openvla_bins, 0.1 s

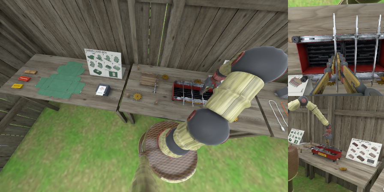R 537 -37 884, 0 47 88, -99 -15 8, 7. Base. Camera 918, 0 -47 -88

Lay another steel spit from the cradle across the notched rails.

128 129 131 128 128 128 0 128 128 128
